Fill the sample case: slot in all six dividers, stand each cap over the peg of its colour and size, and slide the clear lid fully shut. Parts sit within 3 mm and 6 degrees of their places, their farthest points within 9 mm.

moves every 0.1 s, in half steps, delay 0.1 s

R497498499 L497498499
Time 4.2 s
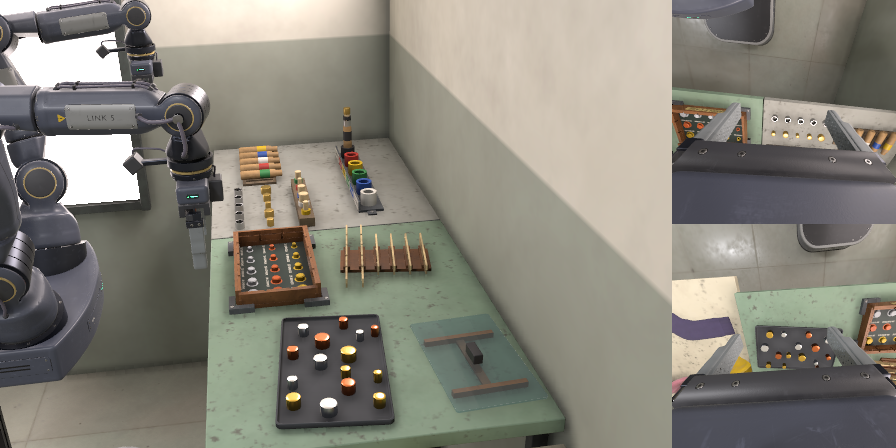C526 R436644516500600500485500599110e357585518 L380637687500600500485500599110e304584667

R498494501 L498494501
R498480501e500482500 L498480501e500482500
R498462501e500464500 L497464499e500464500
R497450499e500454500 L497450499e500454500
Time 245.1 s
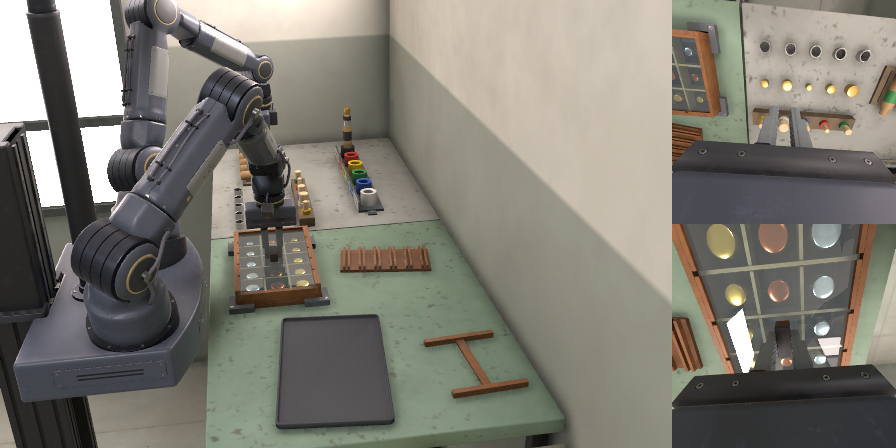C526 R455706626500600500401500488018e446597566 L445673703500600500488500599014e396574657

hold
hold
R497498499
hold
hold
R499496498
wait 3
R497498499
R497500499500500500540
R497498499500500500540
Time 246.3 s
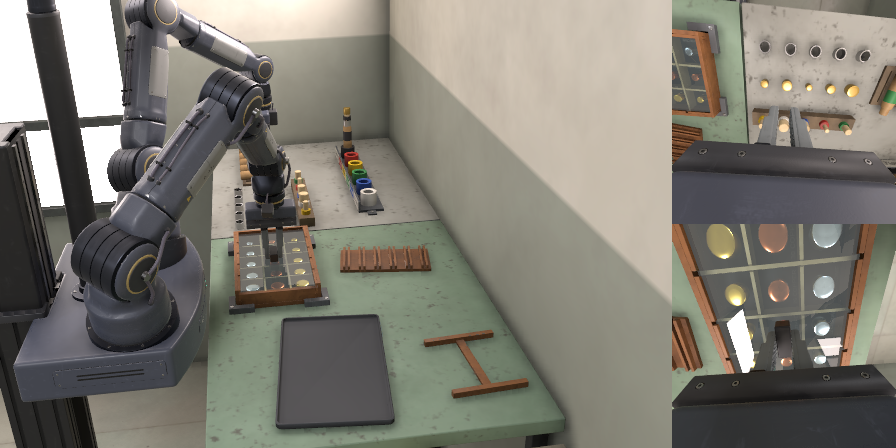C526 R455706626500600500401500488018e446597566 L445674703500600500488500599014e396574657

R499498498500500500540
R499498498500500500540
R499498498500500500540
R497500497500500500540
hold
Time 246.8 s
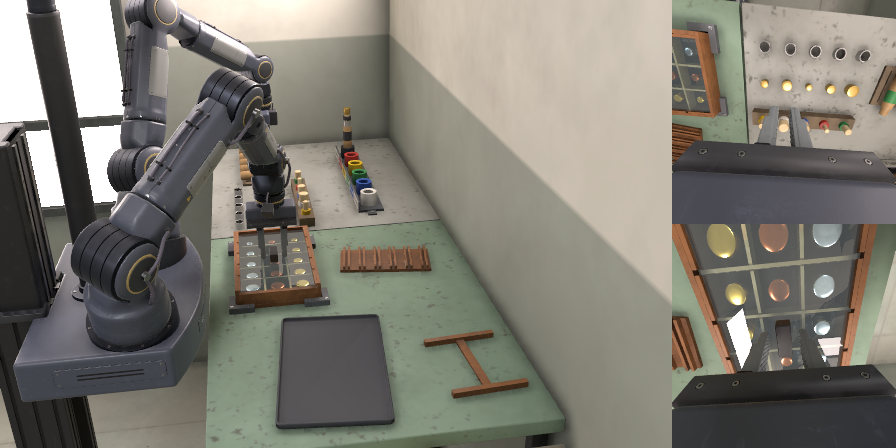C526 R455706626500600500401500488044e446597566 L445674703500600500488500599014e396574657

hold
hold
hold
hold
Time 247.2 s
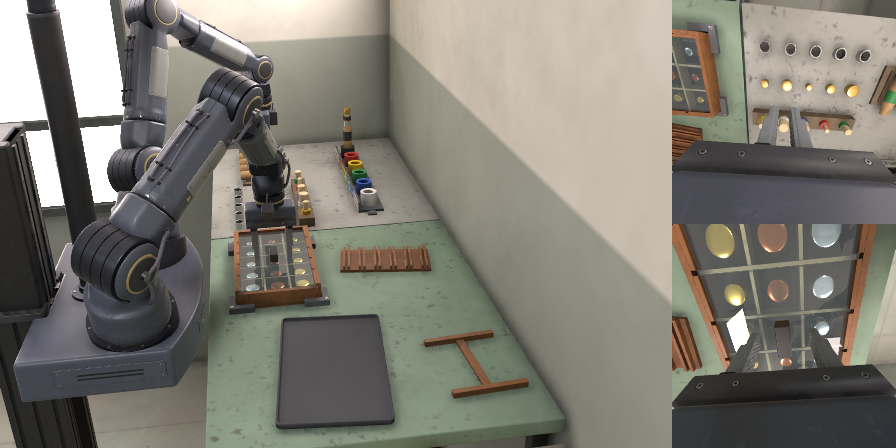C526 R454706626500600500401500488070e446597566 L445674703500600500488500599014e396574657

hold
R499496498
R499484498502500499500
R498468501
R497444499
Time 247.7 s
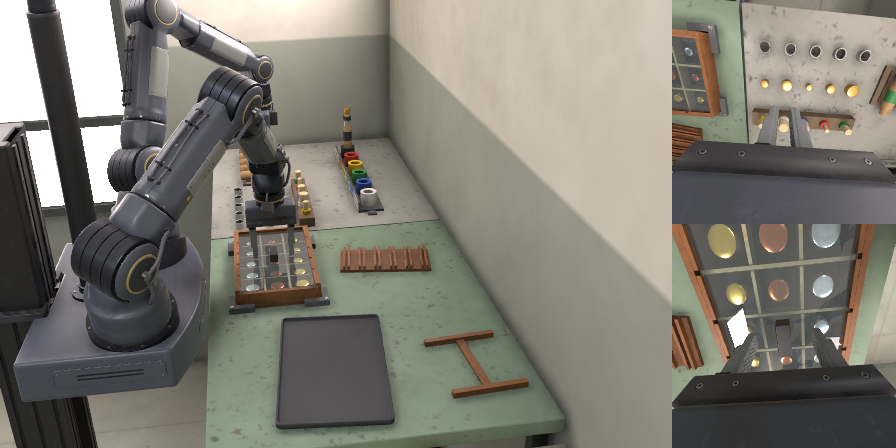C526 R455703626500600501401500488070e446595565 L445674703500600500488500599014e396574657

R499424496
R501408487
R503404475
R504406466
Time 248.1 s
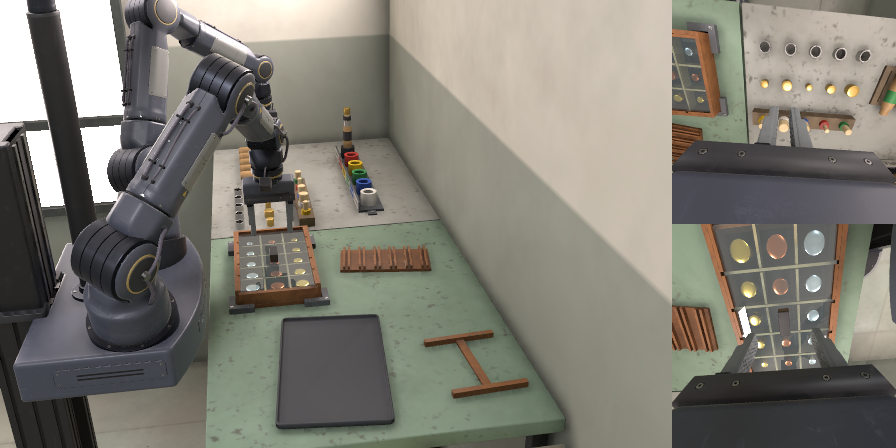C526 R455686624500600501401501488070e443587557 L445674703500600500488500599014e396574657

R502410463498500501500
R502422463
R500440468
R501456476
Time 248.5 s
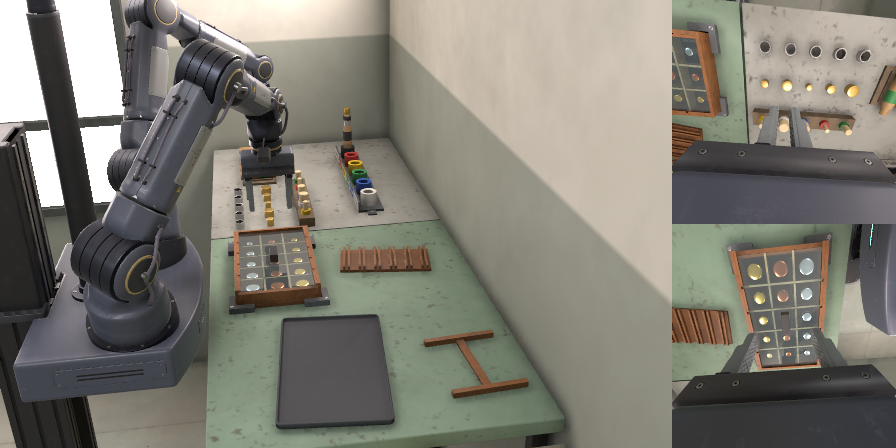C526 R456669617500600501401500488070e440579546 L445674703500600500488500599014e396574657

R500472485
R501486491
hold
hold
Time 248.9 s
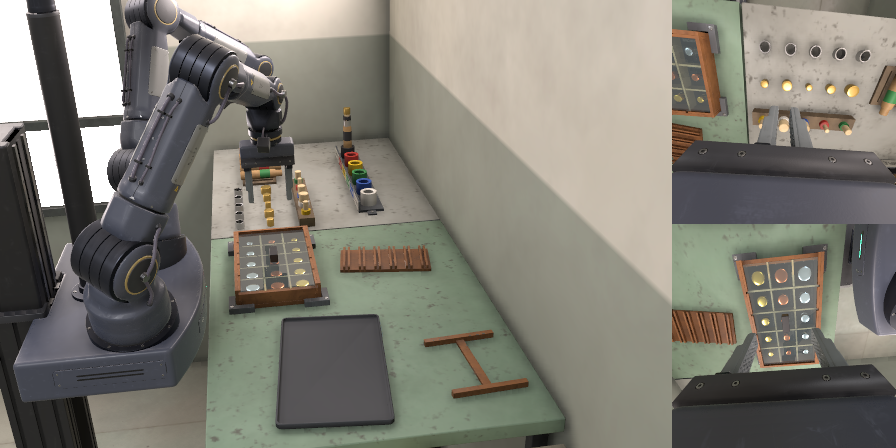C526 R456666615500600500401500488070e439578544 L445674703500600500488500599014e396574657

hold
hold
hold
hold
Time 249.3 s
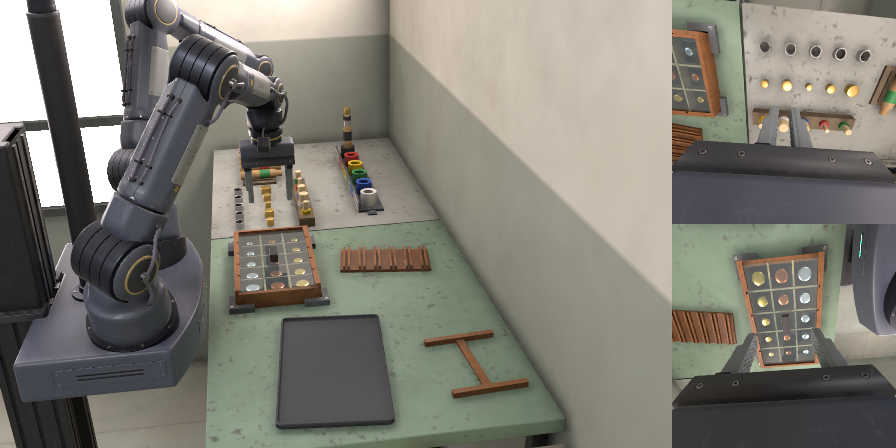C526 R456666615500600500401500488070e439578544 L445674703500600500488500599014e396574657

hold
hold
hold
hold
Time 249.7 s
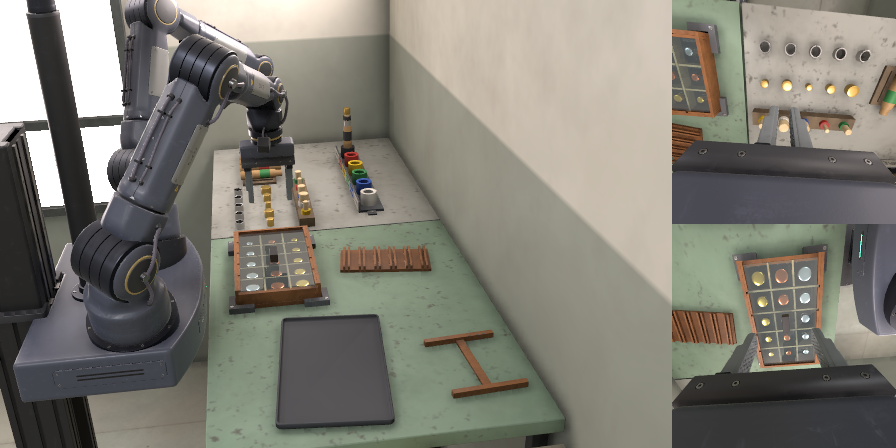C526 R456666615500600500401500488070e439578544 L445674703500600500488500599014e396574657

done
